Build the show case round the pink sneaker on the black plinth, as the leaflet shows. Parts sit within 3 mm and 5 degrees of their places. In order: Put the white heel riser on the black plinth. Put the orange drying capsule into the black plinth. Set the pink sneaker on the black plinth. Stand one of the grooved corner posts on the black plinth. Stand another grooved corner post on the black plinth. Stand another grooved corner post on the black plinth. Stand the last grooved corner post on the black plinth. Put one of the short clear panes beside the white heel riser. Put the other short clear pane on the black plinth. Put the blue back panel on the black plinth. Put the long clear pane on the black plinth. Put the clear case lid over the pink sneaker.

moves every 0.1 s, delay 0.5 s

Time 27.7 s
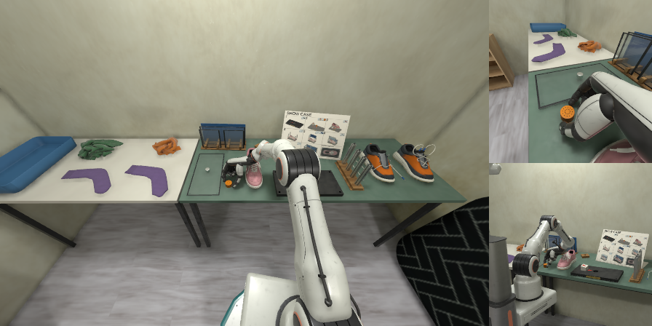C542 R482679411468585458420500561028t521532677i521601678m509562606r486557594l470555585e540574333

Rt500502499i500496499
Rt501509498i501491497m500500497r500501497l500501497
Rt501516496i502485495m500499495r500500496l501500496
Rt501518496i502484496r500500496l501501496
Rm500500495r500500496l501501496
Rm500500495r500500496l501501496
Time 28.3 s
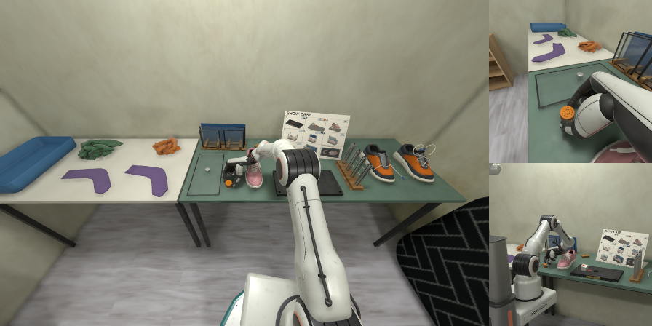C542 R482679411468585458420500561020t521537677i522595679m509562606r486557594l470555585e540574333

Rt502517496m500500496r500501496l500501497
Rm500500496r500501496l500501497
R500497499m500500496r499501496l500501497
R500491499m500500496r499501496l500501497
R501485499m500501496l500501497
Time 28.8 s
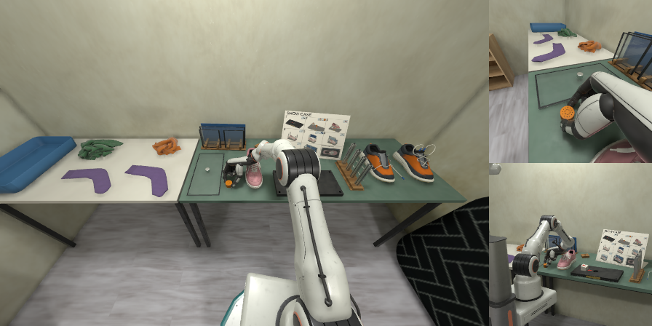C542 R482679411468585458420500561017t521538676i522593678m509561600r486557589l470557580e540574333

R501483499r500502498l500501498
R501487499
R500493499m500502499r500502499
hold
R501498499
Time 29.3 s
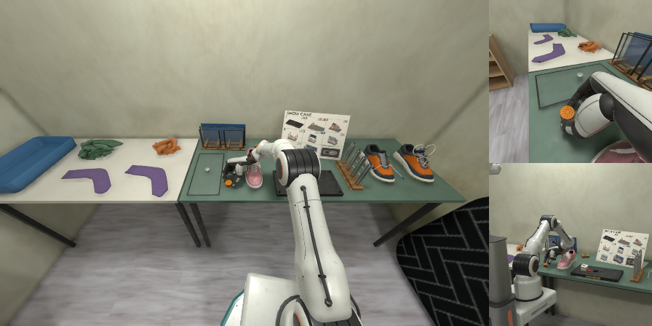C542 R482678411468585458420500561017t521538676i522593678m509561593r486558582l470558574e540573333

hold
R501497499
R501492499
R503485499500502500500
R511473499500505500500
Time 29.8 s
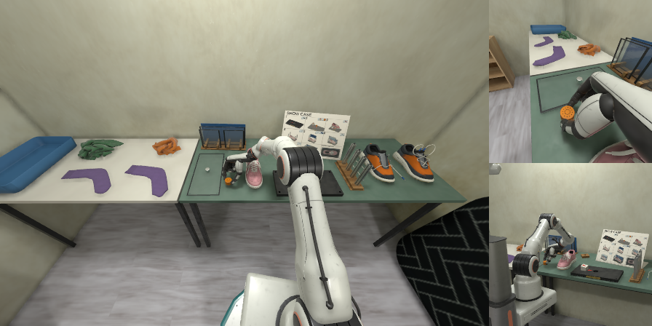C542 R482673411468585458420500561019t521538676i521593678m509564589r486561580l469559572e540570331

R520464499500507500500
R532463499500509500500
R541469499500510500500
R549475499500511500500
R551482499499511500500
R553487499499512500500
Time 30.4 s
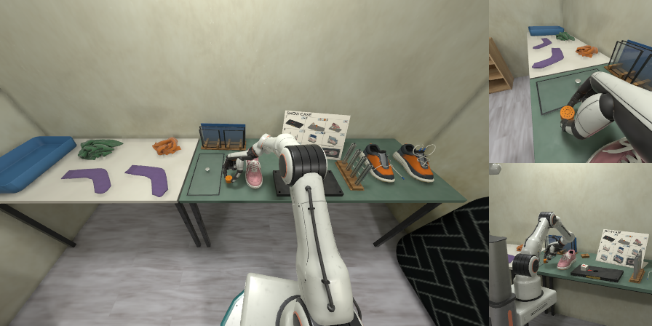C542 R484667411467585459423500563019t521538676i521593678m509564589r486561580l469559572e541566328

R554489499499513500500
R555491499499513500500
R554494499500513500500
R555496499500514499500
R554498498499514499500
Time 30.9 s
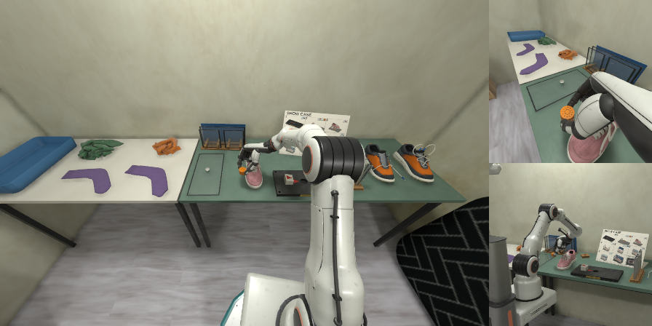C542 R505651412459585467437500578019t521538676i521593678m509564589r486561580l469559572e551553318

R555499498499514500500
R555500499500514500500
R554501499500513499500
R553503498500513499500
R552506499500513499500
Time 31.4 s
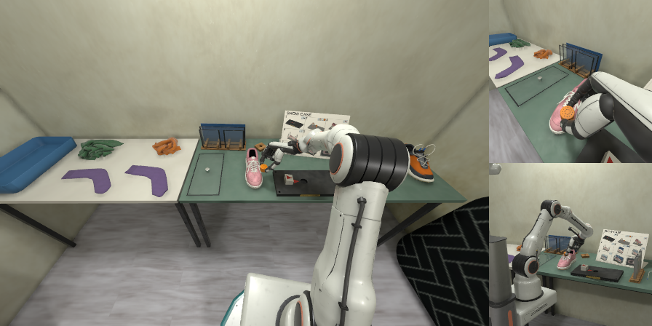C542 R534647413451584479460499591019t521538676i521593678m509564589r486561580l469559572e561547309

R552510499500513499500
R550515499500512500500
R548521499500511499500
R539529499500510499500
R528533499500509499500
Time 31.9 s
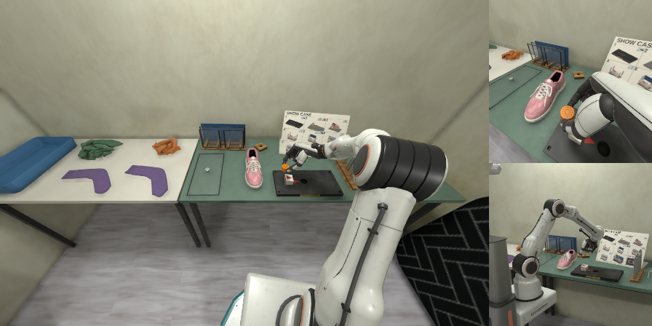C542 R564648413446584492485500599019t521538676i521593678m509564589r486561580l469559572e569546304

R515532498500507499500
R507526498500504499500
R501518499500502499500
R499511500
R498505499
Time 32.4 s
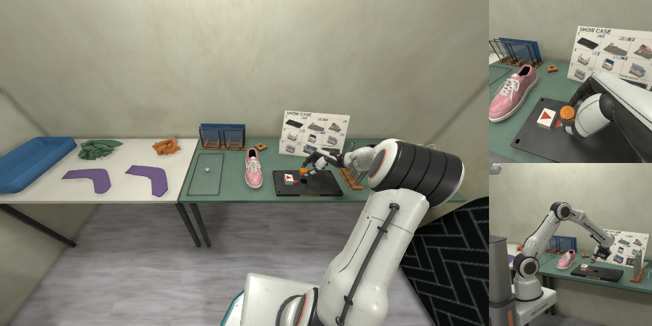C542 R590658414445584503507500600019t521538676i521593678m509564589r486561580l469559572e579550305

hold
hold
hold
hold
R499499500
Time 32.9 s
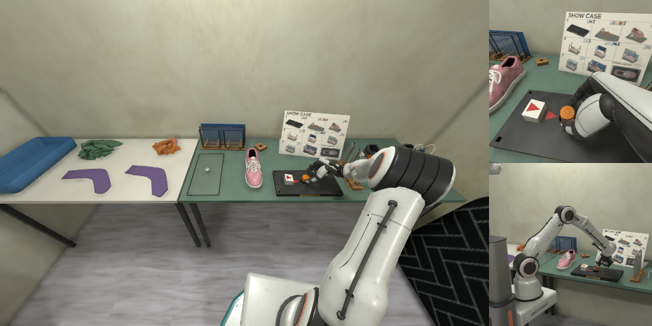C542 R594670413446584507514501599019t521538676i521593678m509564589r486561580l469559572e583555309

R498500500
hold
hold
hold
R499501498
R498504498
